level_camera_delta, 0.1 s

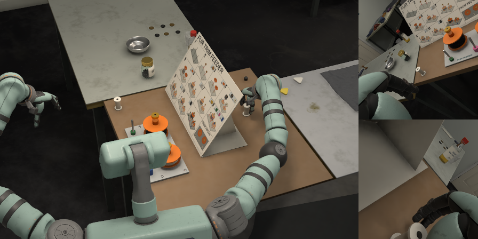R 262 1391 1564, -1 100 0, -44 0 90, 46, tips 13 10 104, 18 69 105, 3 69 105. L -423 1176 1280, 0 100 -1, -54 -1 -84, 81, tips 13 11 103, 18 -89 104, 4 -89 106. Base. Camera 1428, 0 68 73, 100 0 0

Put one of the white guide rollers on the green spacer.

R500503500500500500501t500500500i500500500m500500500 L500500500t500500500i500501500m500500500 B500500500
